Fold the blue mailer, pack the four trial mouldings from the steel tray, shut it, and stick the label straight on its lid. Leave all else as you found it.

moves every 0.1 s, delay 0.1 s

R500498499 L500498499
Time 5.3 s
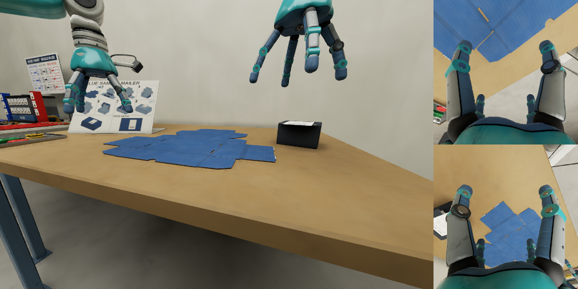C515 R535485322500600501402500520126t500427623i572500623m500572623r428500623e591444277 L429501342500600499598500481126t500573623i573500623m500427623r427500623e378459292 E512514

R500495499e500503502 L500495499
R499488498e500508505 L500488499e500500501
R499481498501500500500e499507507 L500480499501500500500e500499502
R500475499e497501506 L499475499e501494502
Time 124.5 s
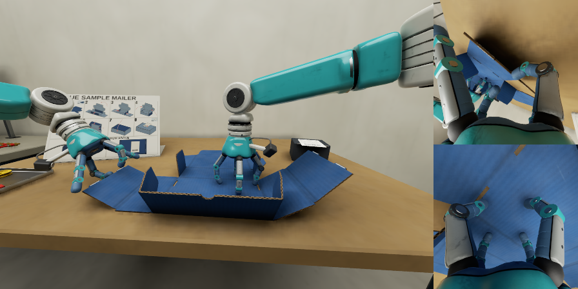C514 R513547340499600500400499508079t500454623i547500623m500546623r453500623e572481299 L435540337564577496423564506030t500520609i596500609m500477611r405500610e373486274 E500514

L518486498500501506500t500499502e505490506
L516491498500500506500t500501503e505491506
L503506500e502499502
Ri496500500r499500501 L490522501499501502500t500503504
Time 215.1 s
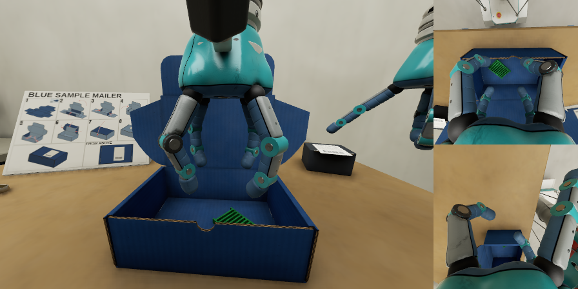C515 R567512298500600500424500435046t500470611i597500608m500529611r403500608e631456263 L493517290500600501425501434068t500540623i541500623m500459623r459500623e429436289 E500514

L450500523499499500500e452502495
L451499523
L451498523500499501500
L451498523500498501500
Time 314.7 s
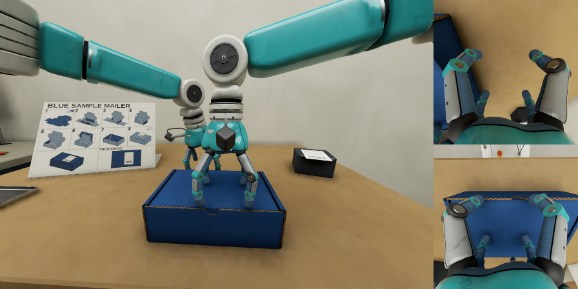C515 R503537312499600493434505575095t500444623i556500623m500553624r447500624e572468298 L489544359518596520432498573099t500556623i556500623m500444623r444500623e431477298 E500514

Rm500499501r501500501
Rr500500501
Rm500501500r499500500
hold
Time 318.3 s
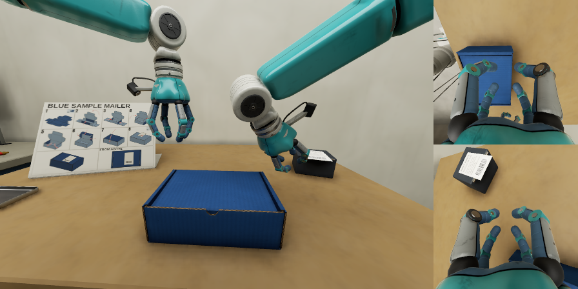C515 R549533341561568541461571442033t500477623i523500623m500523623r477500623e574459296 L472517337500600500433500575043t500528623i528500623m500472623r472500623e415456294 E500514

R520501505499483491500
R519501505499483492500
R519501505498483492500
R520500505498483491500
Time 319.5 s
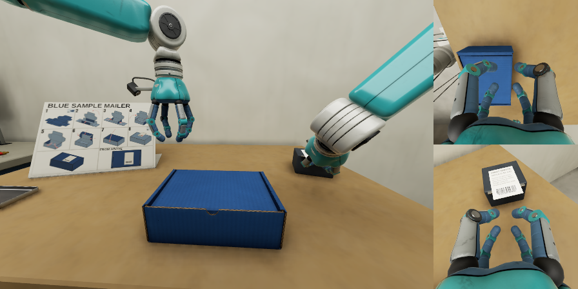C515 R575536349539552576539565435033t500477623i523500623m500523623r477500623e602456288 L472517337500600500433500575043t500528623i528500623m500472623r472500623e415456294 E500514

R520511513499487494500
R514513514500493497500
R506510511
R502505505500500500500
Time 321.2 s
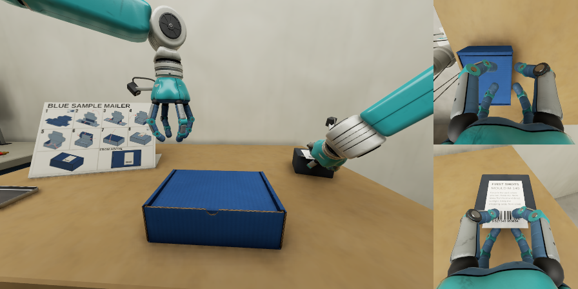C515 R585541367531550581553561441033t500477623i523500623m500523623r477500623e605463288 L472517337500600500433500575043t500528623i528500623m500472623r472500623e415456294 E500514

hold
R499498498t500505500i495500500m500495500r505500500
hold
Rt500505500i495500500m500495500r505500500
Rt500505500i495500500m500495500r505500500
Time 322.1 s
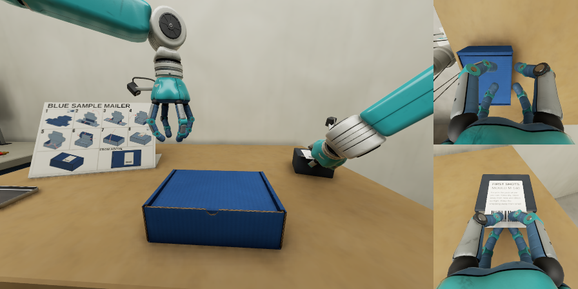C515 R585541366531550581553561441013t500487623i514500623m500514624r486500623e605463288 L472517337500600500433500575043t500528623i528500623m500472623r472500623e415456294 E500514

Rt500505500i494500500m500494500r506500500
Rt500506500i499500500m500494500r506500500
Rt500501499i500500499m500493499r506500499
R500499500500501500500t500507496i488500494m500489494r510500494
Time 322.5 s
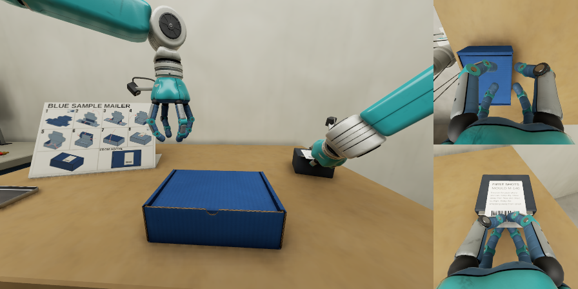C515 R585541366531550581553561442006t500491624i511500624m500510625r490500625e605463288 L472517337500600500433500575043t500528623i528500623m500472623r472500623e415456294 E500514

Rt500519487i472500481m500473479r527500480
Rt500529477i460500464m500463462r537500463
R500497499t500530474i459500458m500461457r538500458
R500496499m500463459r537500460
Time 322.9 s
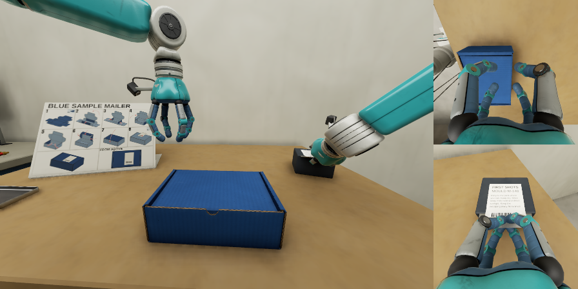C515 R585539367532549581553562442000t500494622i508500622m500506622r494500622e605462288 L472517338500600500433500575043t500528623i528500623m500472623r472500623e415456294 E500514

R500492499t500527476i462500460
R500486499t500526477m500464461r536500462
R500479499i464500462
R500476500
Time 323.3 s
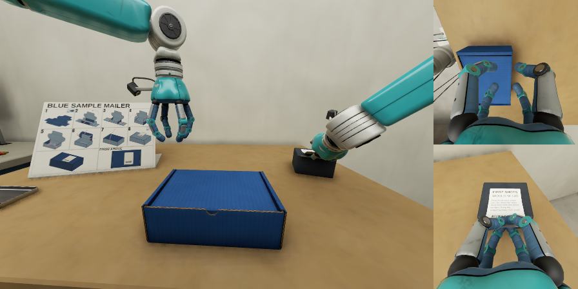C515 R586534367532550580553561441000t500495621i506500622m500506622r494500621e606458286 L472517337500600500434500575043t500528623i528500623m500472623r472500623e415456294 E500514

R501473503t500522483i468500471m500468470r532500471
R502472503t500519486i472500476m500472475r528500476
R502470503i471500475
R501472502t500519486m500471475
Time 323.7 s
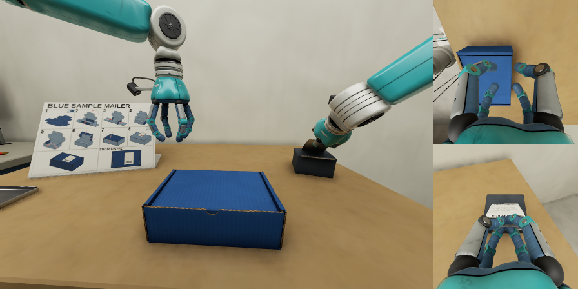C515 R586521369532550581553561441000t500495621i506500622m500506622r494500621e607451283 L472517337500600500433500575043t500528623i528500623m500472623r472500623e415456294 E500514

R501482501
R500493500
hold
hold
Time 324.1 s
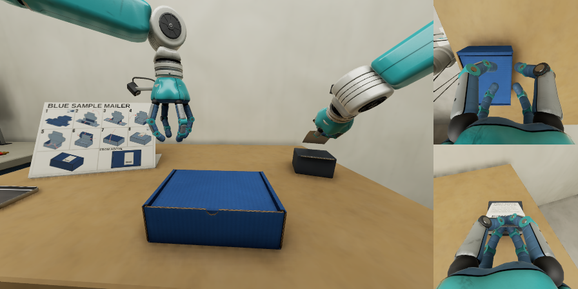C515 R586519369532550580553561441000t500495621i506500622m500506622r494500621e608449282 L472517337500600500433500575043t500528623i528500623m500472623r472500623e415456294 E500514

R486499495501499500500 L502500498
R471499490501497499500 L505501497
R459499486502496499500e482497509 L505502497
R453498484502496500500e476497511 L505501497
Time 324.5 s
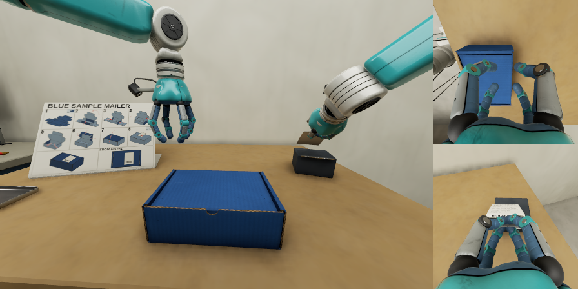C515 R573519365528548583556562445000t500495621i506500622m500506622r494500621e603448284 L474518337500600500433500575043t500528623i528500623m500472623r472500623e416456294 E500514

R450499482502496500500 L505501497
R451499481502496499500 L505501497
R453500478502496499500 L505501497
R452499476502496500500 L506502497
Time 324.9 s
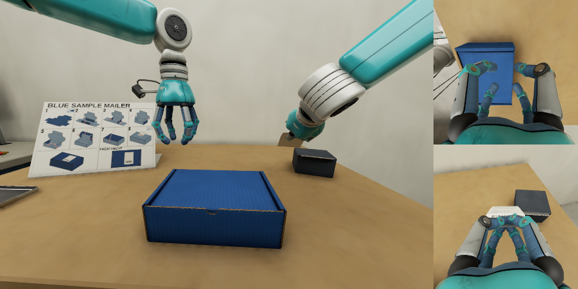C515 R552519356524546586559563450000t500495621i506500622m500506622r494500621e592448289 L476519336500600500433500575043t500528623i528500623m500472623r472500623e418457295 E500514

R453499474502495500500 L506502497
R455499472502495500500 L505501497
R456499470502496499500 L505501497
R457499468502496499500 L505501497
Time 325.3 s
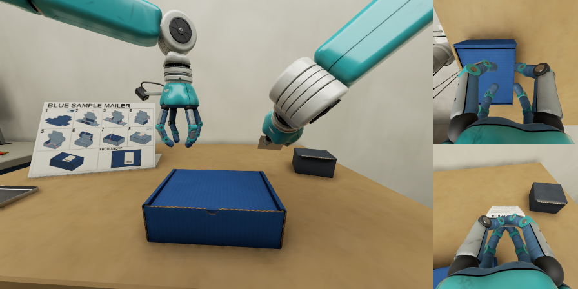C515 R535519346519544588562564455000t500495621i506500622m500506622r494500621e579448293 L479520335500600500433500575043t500528623i528500623m500472623r472500623e419458295 E500514

R459499466502495500500m499471475r528501476 L505502497
R462500464502495500500m499471475r528501476 L505502497
R463500462502495499500m499471475r528501476 L505501497
R464499461503495499500m499471475r528501476 L505501497
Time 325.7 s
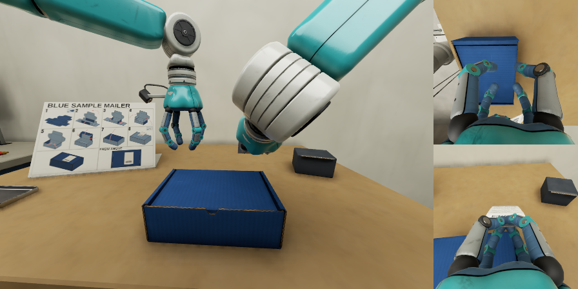C515 R518519331512541590566565462000t500495621i506500622m500506622r494500621e565450294 L481522334500600500433500575043t500528623i528500623m500472623r472500623e421458295 E500514

R465499459503495500500m499471475r528502476 L505501497
R468499459502495500500m499471475r528502475e461504495 L505502497
R476499467502496499500m499471475r528502475e463497491 L505502497
R484499478m499471475r528502475e470494490 L505501497
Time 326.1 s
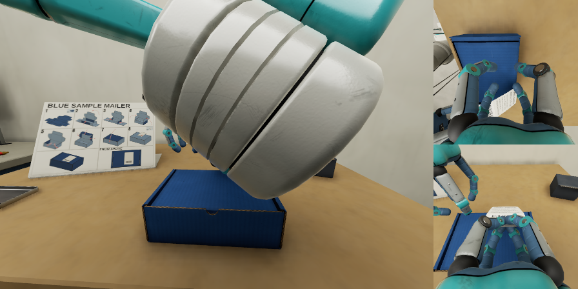C515 R504520315506538592569565469000t500495621i506500622m500506622r494500621e548452292 L483523333500600500434500575043t500528623i528500623m500472623r472500623e422459296 E500514

R492500488500499500500m499471475r528502476e483495493
Rm499471475r528502476 L502499499
Rm499471475r528502476
Rm499471475r528502475
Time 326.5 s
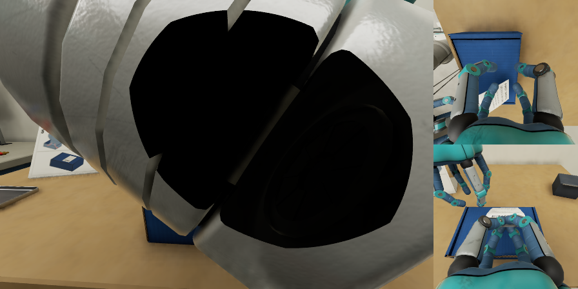C515 R502520312505538593569565469000t500495621i506500622m500506622r494500621e544450290 L484524333500600500433500575043t500528623i528500623m500472623r472500623e423459296 E500514

R500498500501500500500m499471475r528502475 L501499499
R499498504505500499500m499471475r528502475e491499496 L510503498
R498500507509499498500m499471475r528502475e489506498 L519508497
R498509504508499498500m499471475r528502475e493520504 L522511496
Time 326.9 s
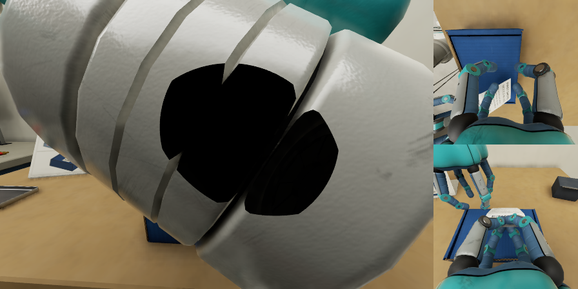C515 R502520314505531595570566474000t500495621i506500622m500506622r494500621e541451289 L488525333500600500434500575043t500528623i528500623m500472623r472500623e427461296 E500514

R499517499504500499500m499471475r528502475e496531507 L520513496
R500518496503500500500m499471475r528502475e497527506 L516517495
R500514496m499471475r528502475 L512518494
R500511497500500500500m499471475r528502475 L507517494
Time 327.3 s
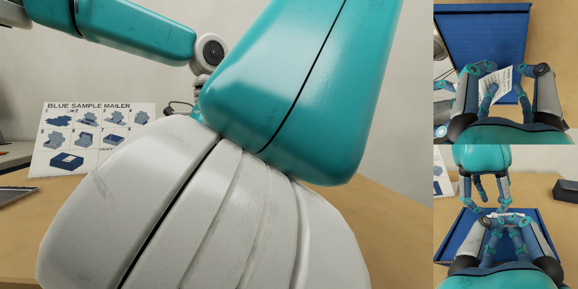C515 R502527313506526596571567478000t500495621i506500622m500506622r494500621e540461291 L495533331500600500433500575043t500528623i528500623m500472623r472500623e433465297 E500514

R500508498497500500500m499471475r528502476 L502513496
R500507500494500500500m499471475r528502476e503499501 L500511498
R500506501494500500500m499471475r528502476e502495500 L500510499
R500504501496500500500t499521483i468500470m499468470r531502471e501497500 L500510498500500500500e502503500
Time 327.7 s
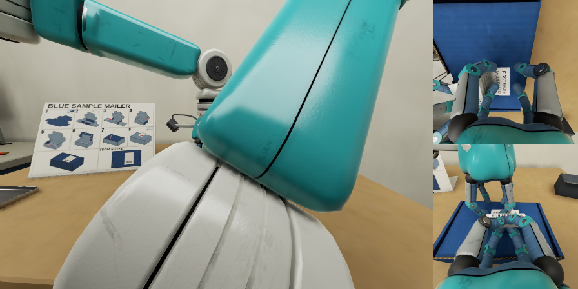C515 R502530313506532595571566474000t500495621i507500622m500506622r494500621e540461292 L496538331500600500433500574041t500528623i528500623m500474623r472500623e434468298 E500514

R500503502t499524480i465500465m499465465r534502466e502499501 L499509498m500497501
Rt499526477i463500460m499463460r536502461e500500500
Rm499463460r536502461 Lm500495501
Rm499463461r536502462 L500505499m500495501r499500501
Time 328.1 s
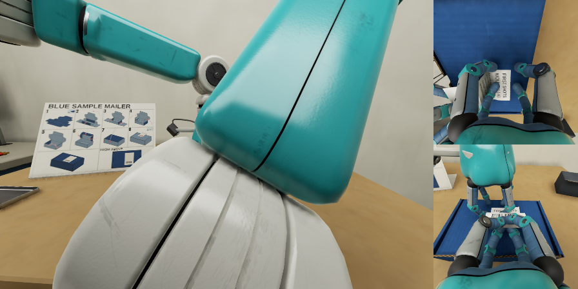C514 R502531313506532594571565473000t500495621i507500622m500506622r494500621e539461291 L496540331501600500433500574040t500528623i528500623m500475623r473500622e434468298 E500514

Rt499525478m499464461r536502462 Lt500500501m500494501
Rm499464461r536502462
Ri463500459m499464461r536502462 Lm500493501r498500501
Rm499464461r536502462 L499504499499501500500m500492501
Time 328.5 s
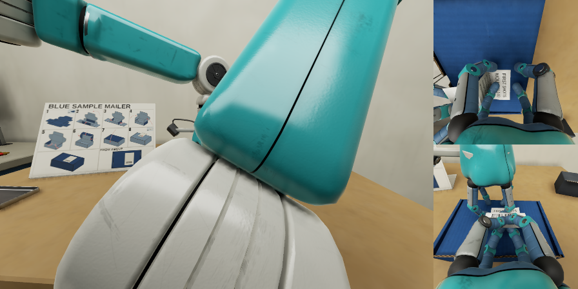C514 R502531313506532595571565473000t500495621i507500622m500506622r494500621e539461292 L496540331500600501433500574040t500528623i528500623m500474623r473500623e434468298 E500514

Rm499464461r536502462 L499503498499501494500t500501501
Rm499464461r536502462 L498501498498501487500r498500501
Rm499464461r536502462 L498500498498501482500m500493502
Rm499464461r536502462 L497499498498501482500t500502501m500493501r501500500
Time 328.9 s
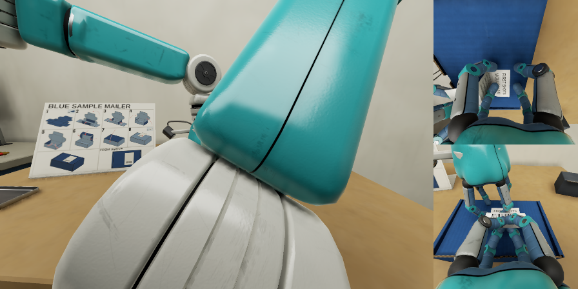C514 R502531313506532595571565473000t500495621i507500622m500506622r494500621e539461291 L495539331516599500434510574043t500527623i528500623m500471623r471500623e425470298 E500514

Rm499464461r536502462 L497496498498501488500m500494501r501500500
Ri462501458m499464461r536502462 L495493499498501497500
Ri462501458m499464461r536502462 L486492500499501506500m500496500
Rt499525479i462501458m499464462r536503463 L478495500501500513500m500497501
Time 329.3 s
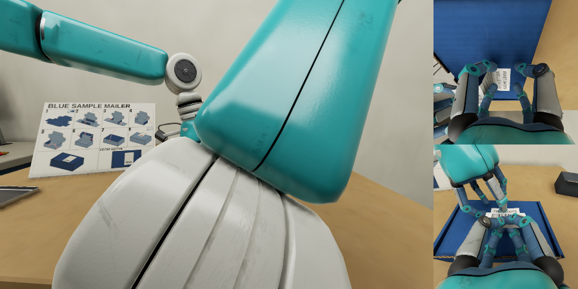C515 R502530313506532595571566473000t500495621i507500622m500506622r494500621e539461291 L491536331519598499434514574048t500529624i528500623m500468624r472500623e419470297 E500514

Ri462501458m499464462r536503463 L477502500501500517500t500499499m500499500e510486500
Ri462501458m499464462r536503463 L482508501501500517500
Rm499464462r536503463 L490509501500501511500m500501500
R500502501i462501457m499464461r536503462 L496508500
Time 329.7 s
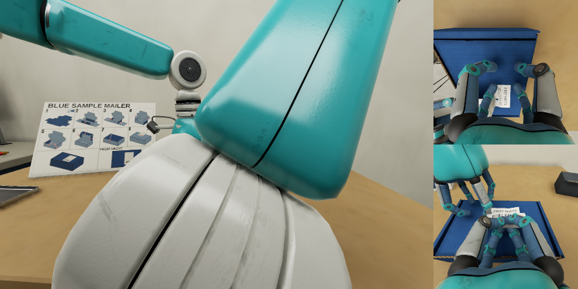C515 R502530313506532595571566473000t500495621i506500622m500506622r494500621e539461291 L484539331500600500433501574045t500528623i528500623m500469624r472500623e423466297 E500514

R500498500i462501457m499464462r536503463 L499506499m500501500
R500494499i462501457m499464462r536503463
R500490499i462501457m499464462r535503463 Lm500501500
R500487499499500501500t500520484i468500470m499468470r531503471e501484497 L500503499m500502500
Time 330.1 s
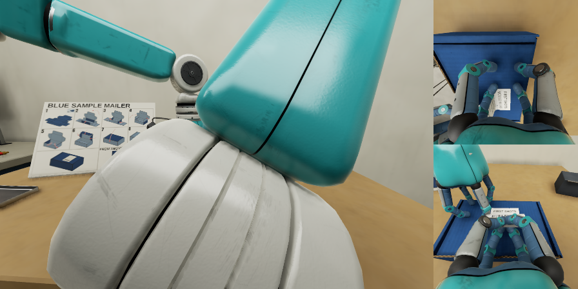C515 R502527313506534594571565472000t500495621i506500621m500506622r495500621e540459291 L484539331500600500433500574045t500528623i528500623m500470624r472500623e423467297 E500514

R500487500t499517488i471500476m499472476r527504477 Lr499500501
R500487501m499472476r527504477 Lt500501501
R500487502m499471475r528504476 Lm500502500
R500486502m499471475r528504476 Lm500503499
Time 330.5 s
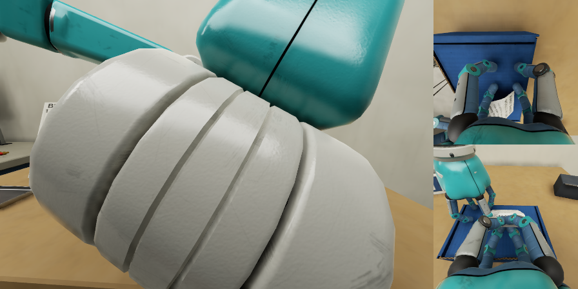C515 R502523313505534594570565472000t500494621i506500622m500506622r494500621e541453290 L484539331500600500433500574044t500528623i528500623m500471624r473500623e423467297 E500514

R500487503m499471475r528504476e501488496 Lr498500501
R500490503m499471475r528504476e499488495
Rm499471475r528504476 Lm500499500
Rm499471475r528504476 Lm500499500
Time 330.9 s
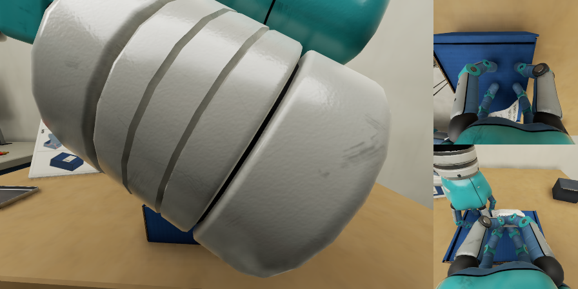C515 R502519314505534594570565472000t500494621i506500622m500506622r494500621e542448289 L484539331500600500433500575042t500528623i528500623m500472623r473500623e423467297 E500514

R500498500m499471475r528504476
Rm499471475r528504476 Lr497500501
R500499500m499471475r528504476 L499503499t500502500
Rm499471475r528504476 L497499499
